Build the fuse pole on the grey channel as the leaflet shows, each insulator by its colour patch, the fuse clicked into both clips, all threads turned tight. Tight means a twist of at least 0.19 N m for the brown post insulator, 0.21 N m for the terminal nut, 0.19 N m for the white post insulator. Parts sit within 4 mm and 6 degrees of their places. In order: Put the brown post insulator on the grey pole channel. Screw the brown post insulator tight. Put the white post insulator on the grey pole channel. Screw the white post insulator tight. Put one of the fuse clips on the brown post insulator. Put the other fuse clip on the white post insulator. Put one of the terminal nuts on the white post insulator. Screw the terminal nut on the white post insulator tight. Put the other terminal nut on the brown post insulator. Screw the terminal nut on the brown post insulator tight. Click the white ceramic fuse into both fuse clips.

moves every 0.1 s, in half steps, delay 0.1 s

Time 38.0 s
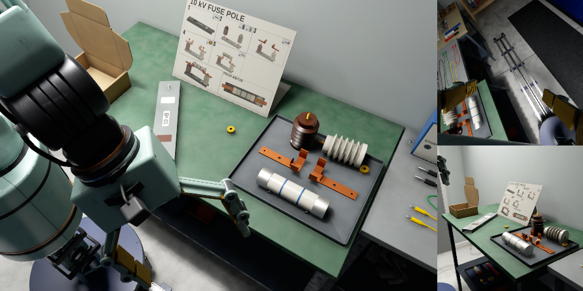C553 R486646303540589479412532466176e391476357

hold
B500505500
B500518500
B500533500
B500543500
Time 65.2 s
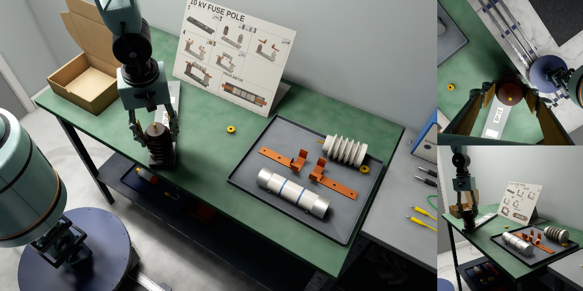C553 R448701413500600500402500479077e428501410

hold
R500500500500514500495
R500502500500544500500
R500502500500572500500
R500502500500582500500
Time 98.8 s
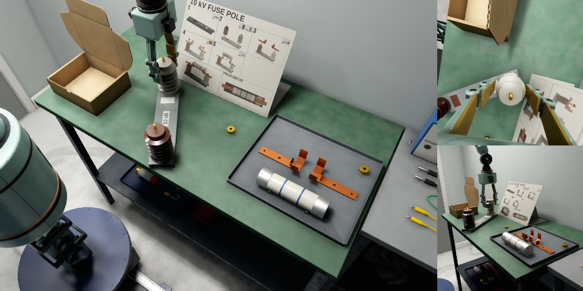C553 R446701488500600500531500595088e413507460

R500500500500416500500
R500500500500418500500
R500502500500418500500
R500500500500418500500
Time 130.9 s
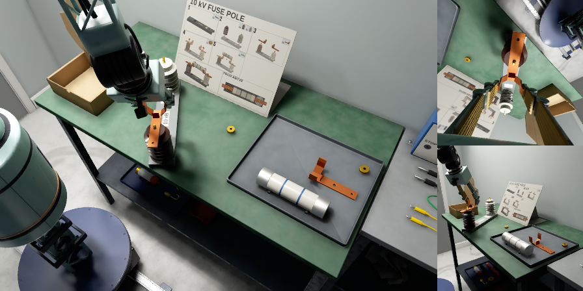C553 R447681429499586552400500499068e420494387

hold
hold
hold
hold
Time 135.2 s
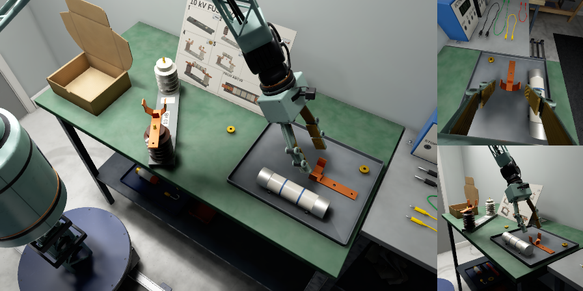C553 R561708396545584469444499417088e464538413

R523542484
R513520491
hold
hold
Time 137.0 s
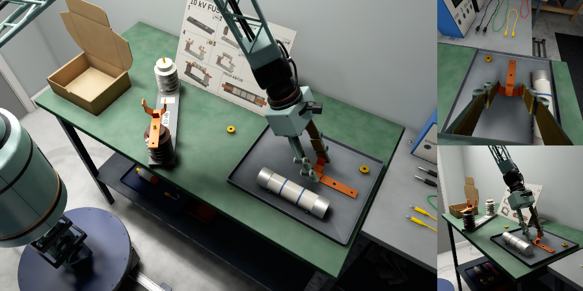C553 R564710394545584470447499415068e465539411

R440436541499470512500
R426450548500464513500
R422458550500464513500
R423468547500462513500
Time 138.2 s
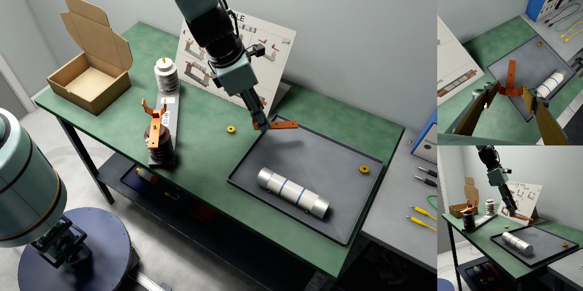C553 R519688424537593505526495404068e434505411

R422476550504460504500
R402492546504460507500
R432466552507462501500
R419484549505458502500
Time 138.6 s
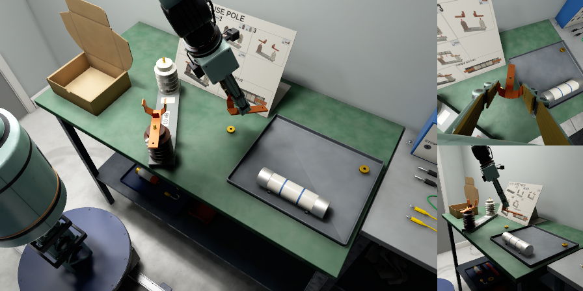C553 R505682435534593517552497415069e423498410

R406490549507460505500
R436468554510460497500
R412486548507456505500
R422476550508458503500
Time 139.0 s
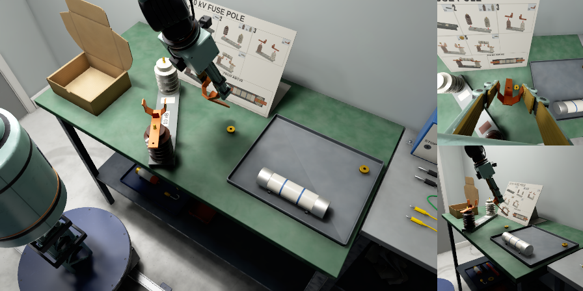C553 R488678446526592529574501433068e417493411

R419480549507458501500
R421478548509460500500
R421478548511460499500
R423480547511458499500
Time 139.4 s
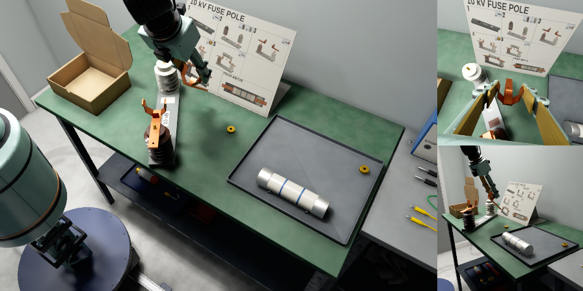C553 R472673456517590540590502456068e410489411

R424482549511458499500
R426484548511460499500
R425486546511460499500
R430492544513464498500
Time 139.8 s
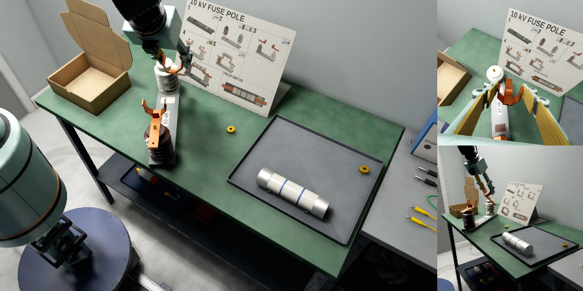C553 R456670466507587549599501484068e406487413

R438500537511468499500
R451516527509474504500
R475528517506484504500
R490520507
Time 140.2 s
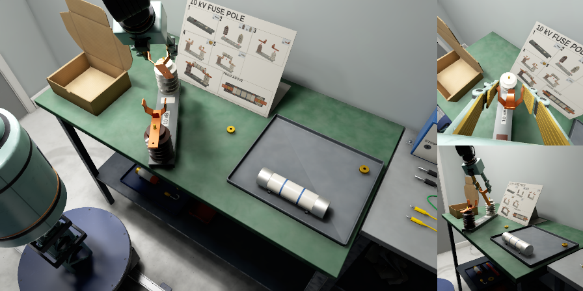C553 R447672472500584554600500501068e409489415

R496506502503498501500
hold
hold
hold
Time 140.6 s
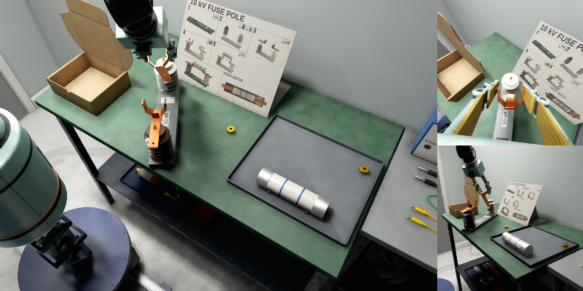C553 R447673472499584554600500502068e411490415

hold
hold
R523500488
R548502480
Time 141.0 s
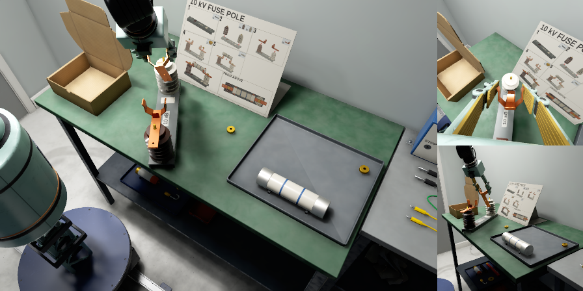C553 R448673471499584554600500501068e411491415

R571508480500498500500
R580518489
R586526497499498498500
R586530502
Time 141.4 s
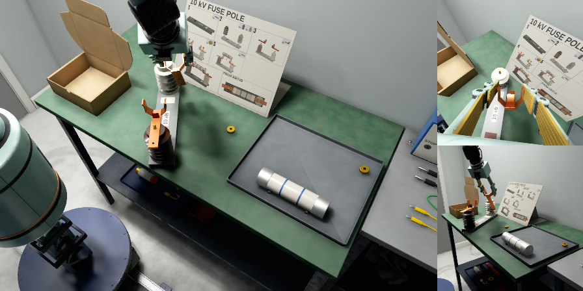C553 R464677469496584554600502504068e422497413

R580536503500498496500
R568546502
R549556500
R532560497
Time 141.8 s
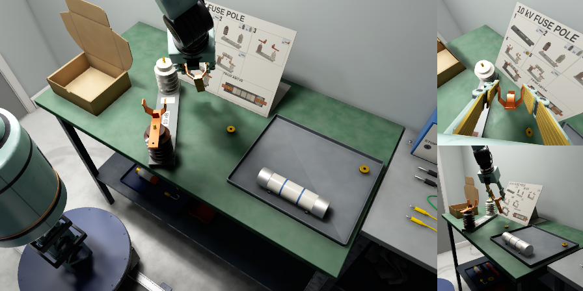C553 R478686469496584554600501506068e436507413

R518560491
R510556484
R505542469
R502526454
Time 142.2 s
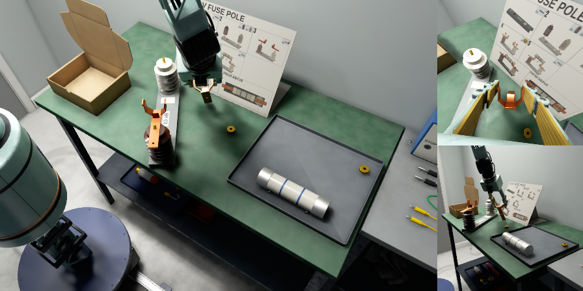C553 R481698465498583555600500505068e445516412

R500522446
R502528450
R501532453496498502500
R502534454
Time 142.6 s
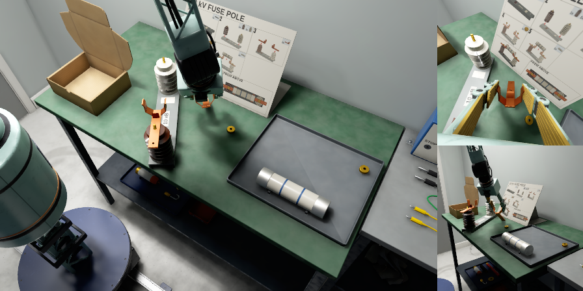C553 R481703455497583555600500505068e450519404

R502534454
R501536457
R502538463
R502536468
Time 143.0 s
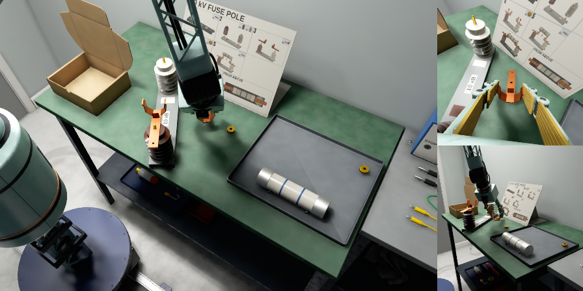C553 R482710446497583555600500505068e456525398

R502534472
R502532477496500500500
R502520486
hold
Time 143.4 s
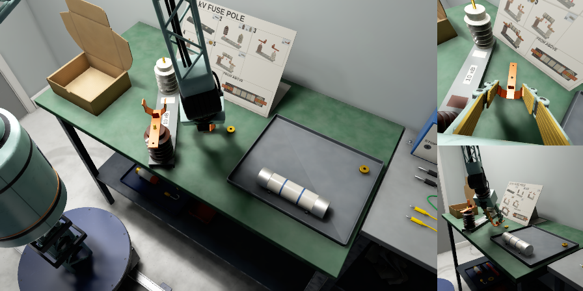C553 R482717441496583555600501506068e460531394

R500500500495502498500
hold
hold
hold
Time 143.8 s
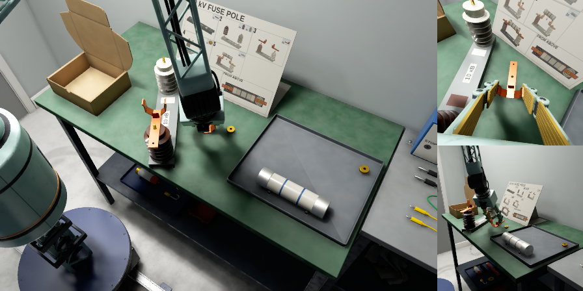C553 R482716441497585553600500505067e459530396

R500502500500500500500
R500506500503500501516
hold
hold
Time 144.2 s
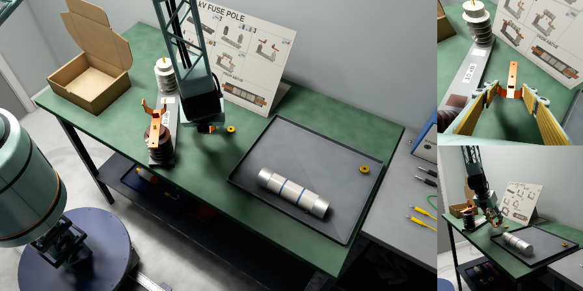C553 R482717441497584555600501505081e460531394

hold
R500500500
hold
hold
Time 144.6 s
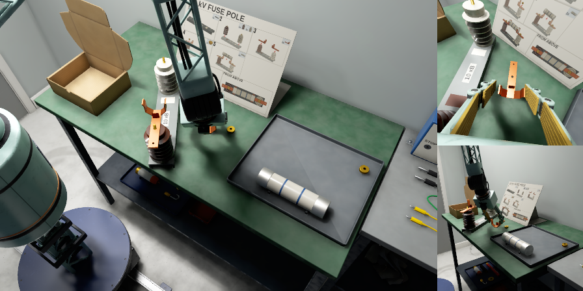C553 R482717441497584554600500505084e460531395

hold
R504498496
R509498491499500498471
R509498491
hold
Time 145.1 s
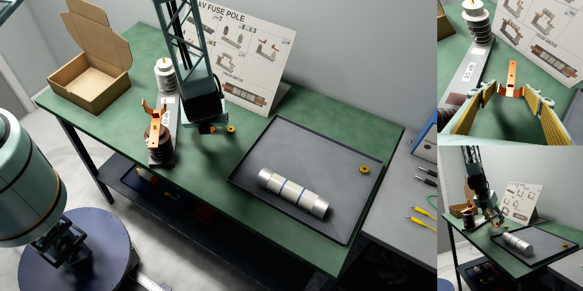C553 R483717440498584554600500505076e460531394

hold
hold
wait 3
R501470502501500502500
R499436503
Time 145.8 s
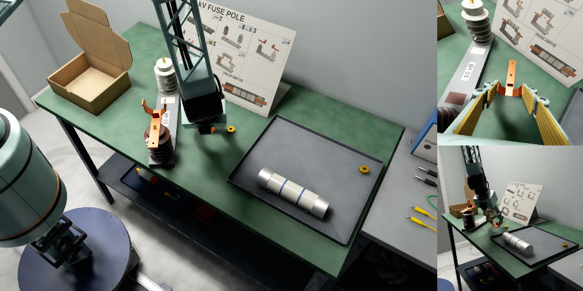C553 R483717440497584554600500505068e459529394

R490404507
R484394512
R471392523501502502500
R459398534
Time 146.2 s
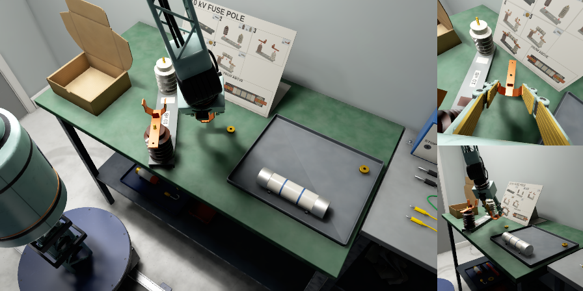C553 R481697442498585553600500504068e443512396

R447410546504502503500
R438422555504502503500
R432434561
R427446565504500503500
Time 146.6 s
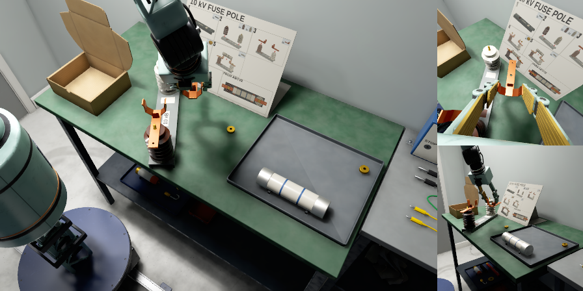C553 R470680452499585553600500502068e424497403

R425454564503500501500
R428462562
R431470559
R442484554
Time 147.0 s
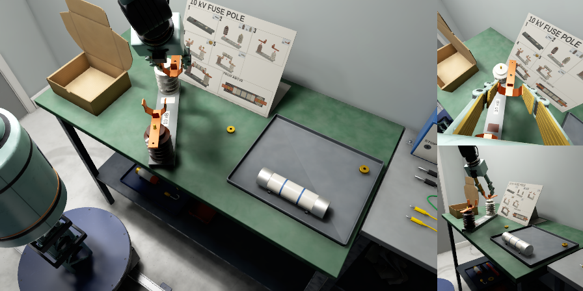C553 R455671465500585553600499500068e409489412

R458504537
R479520520
R494520505503498501500
hold
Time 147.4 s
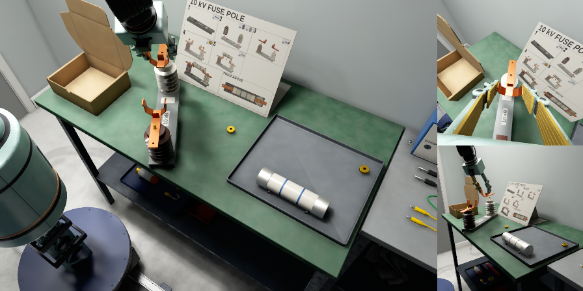C553 R447672472499585553600500501068e410490416

hold
R500498500
R500500500502500499500
hold
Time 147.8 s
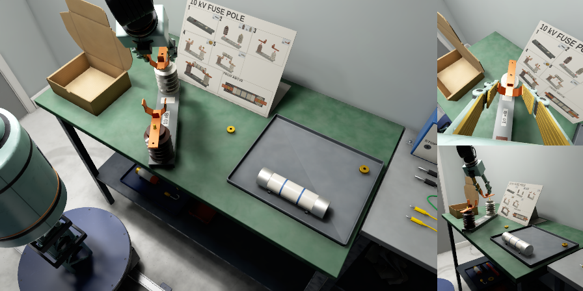C553 R447673472499585553600500502068e410490416

hold
R500498500
hold
hold
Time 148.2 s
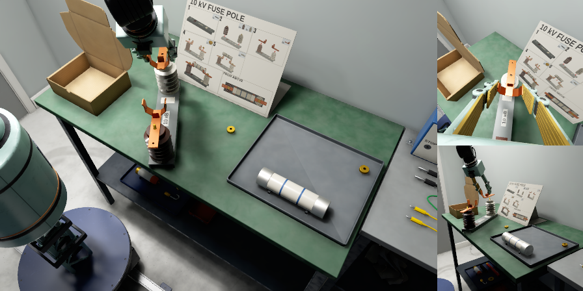C553 R447673472499584554600500502068e410490416

hold
R498506501503500501500
R498512501503502501500
R500518500
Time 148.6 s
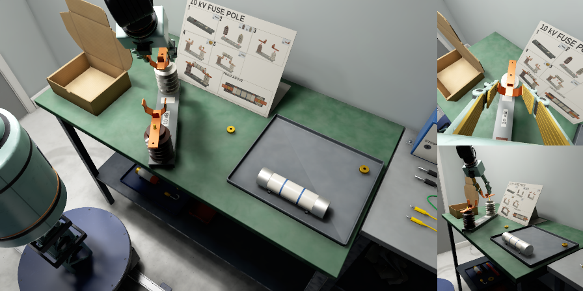C553 R447674472500584554600500501068e412491416

R500516500
R500518500
R500520500
R500520500
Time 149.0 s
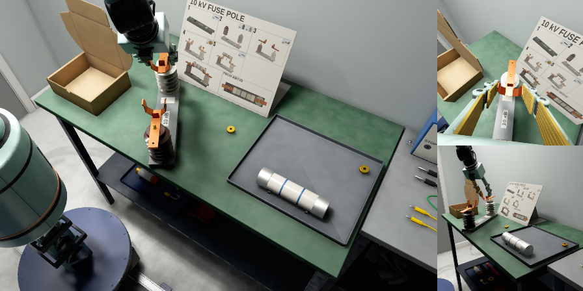C553 R447678472500584554600500501068e416494417

R500518500
hold
hold
R500500500
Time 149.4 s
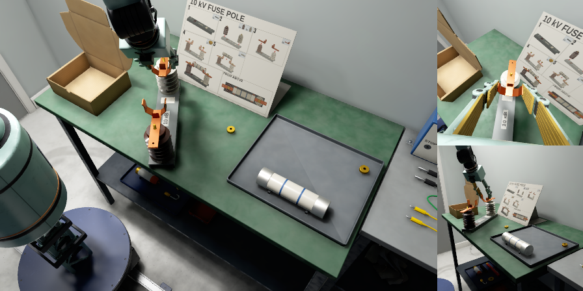C553 R447681472500584554600500501068e419496418

R500500500
R500500500500500500517
hold
hold
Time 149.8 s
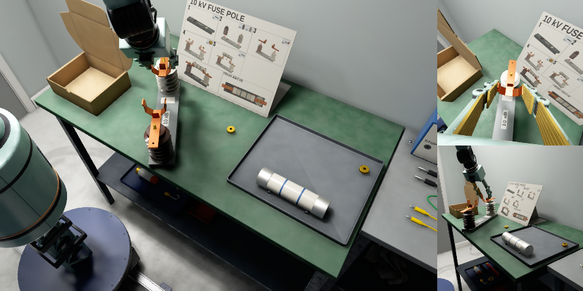C553 R447681472500584554600500501068e419495418

hold
hold
hold
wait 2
R500472491
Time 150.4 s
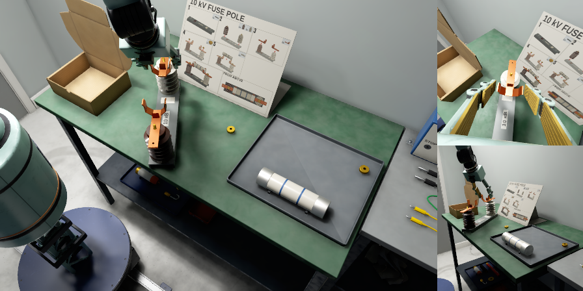C553 R447681472500584554600500501085e419496418

R502442481501502502497
R514420466497514499500
R532430457495526498493
R553468458487542497500
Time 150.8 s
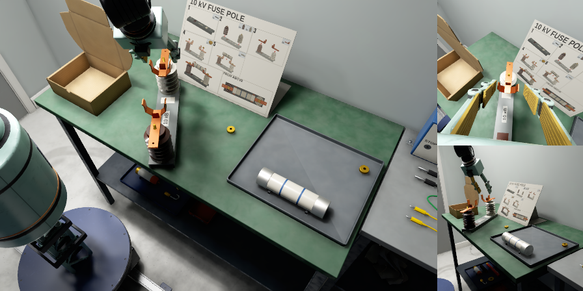C553 R450667466505585553600499491076e404486411

R569512459483552497494
R575544467479554499500
R570552465477552498494
R564552468478548500500
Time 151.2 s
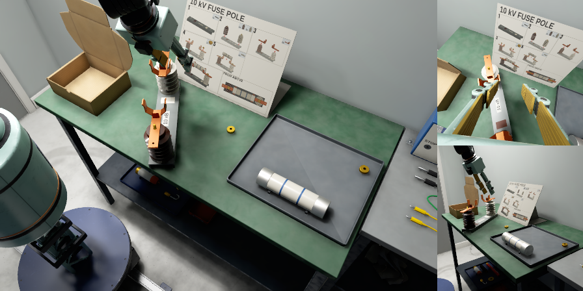C553 R464673458521590538590497457064e405487414

R563552473477548503500
R561546474479546502494
R542530481483532502500
R525512488489520501500
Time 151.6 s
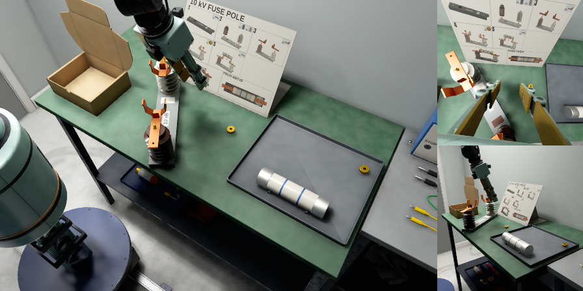C553 R475683453526595519574492434058e413493423

R519502493494512501500
R516502496496510500500
R516506496496510500500
R515506495496510502500
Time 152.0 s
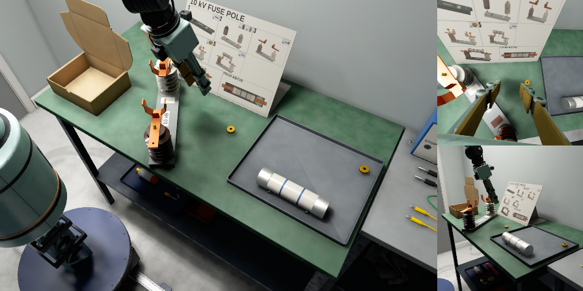C553 R478685452527595514569491428058e415495425

R515506495496510502500
R517506494496510502500
R517506494496510502500
R513506494496508502500
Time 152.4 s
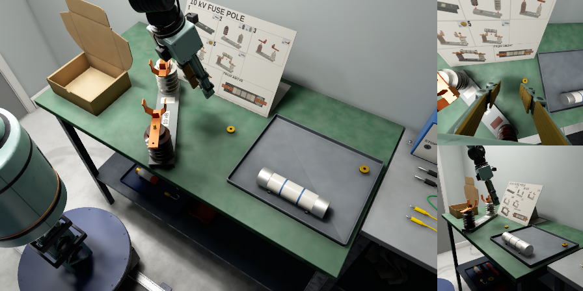C553 R481687450526596509564490423058e417496426

R512506496497508504500
R513506496497510504500
R515508495497510504495
R528518488496520506500
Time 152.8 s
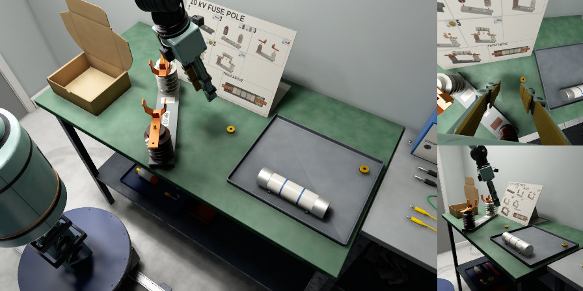C553 R483689449525597506558490419058e420498428

R542532481495534512500
R552540479495544516495
R555546475498550519500
R558548473501554520496
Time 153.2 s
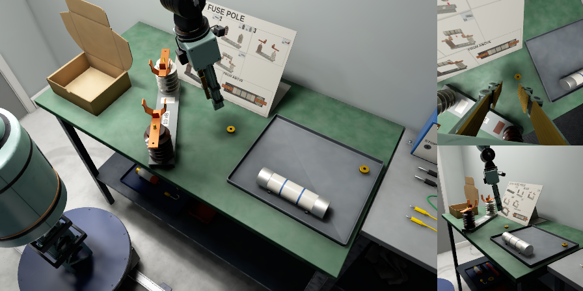C553 R492697445514599498534493406048e431507429

R557558476505554520500
R550562480508548516500
R533558486507534510500
R519548493504518504500
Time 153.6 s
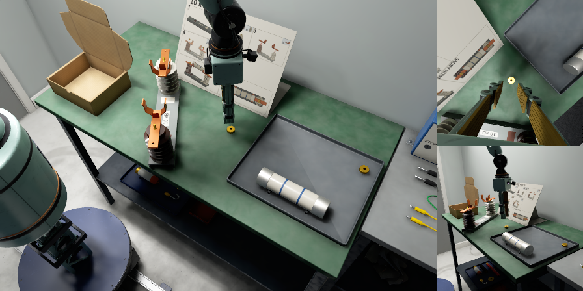C553 R502709441500600499501499400044e447521426

R505530497
R499512498
hold
hold
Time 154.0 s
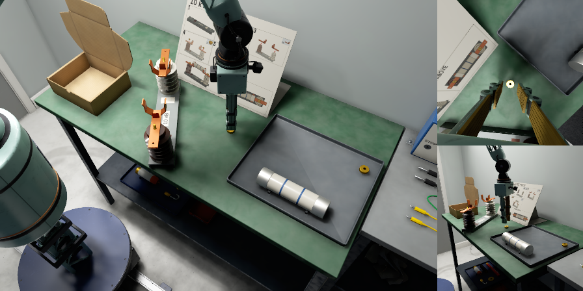C553 R503713440499600500499500400044e450524425

R502526499
R502550499
R503560501
R498546501
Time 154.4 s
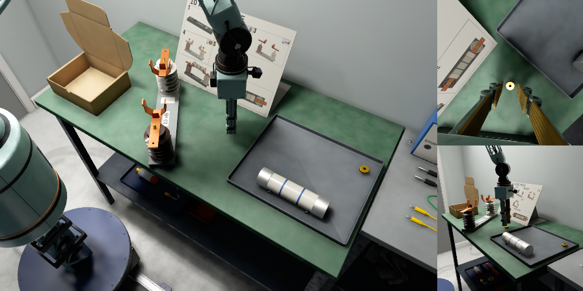C553 R503721440499600500499500400044e455530427

R498524501
R500510500
hold
hold
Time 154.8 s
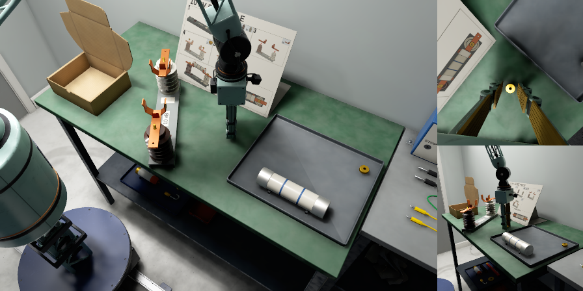C553 R503724440500600500499500400044e456532427

hold
R497500499
R496500497500500500470
hold
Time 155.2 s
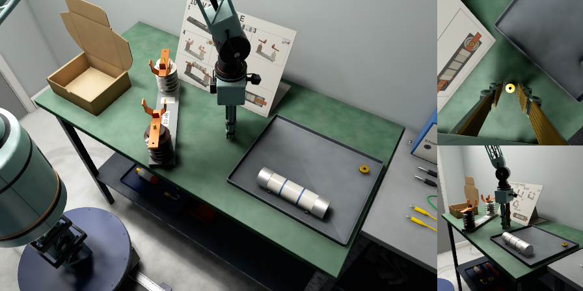C553 R503724440500600500499500400044e456532427

hold
hold
hold
hold
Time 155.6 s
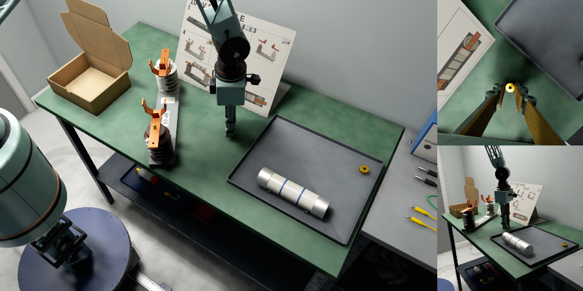C553 R503724440500600500499500400026e456532427

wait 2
R498468501
R496434504
R484404512501498497500
R473400522502494495500
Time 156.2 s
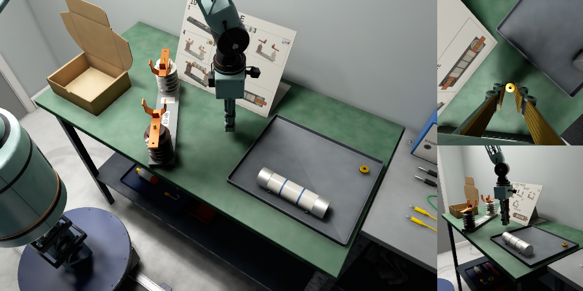C553 R502713441501600501499501400026e449523426

R456404537502490490500
R444412548504488487500
R435426557507486483500
R427432561507484483500
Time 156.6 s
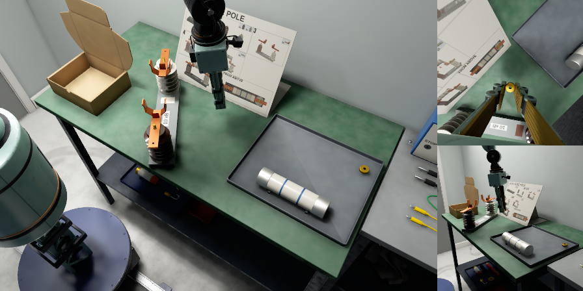C553 R491694451512599504508503400026e429505429

R427434563508484485500
R427436563506484490500
R427434561504482498500
R428436562502482504500
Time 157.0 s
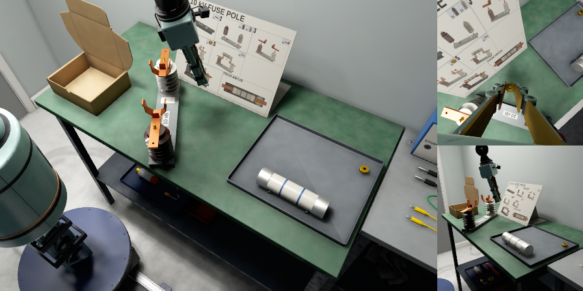C553 R476680463522597510520505402026e409493431

R427436565498482510500
R425434564496482513500
R425434564492480520500
R427444563489480523500
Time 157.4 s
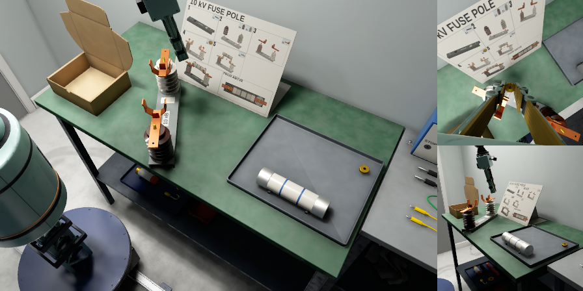C553 R460666476514599508532503405026e393485433

R431478563487482524500
R436518556488484521500
R455558540494488514500
R477578521497492508500
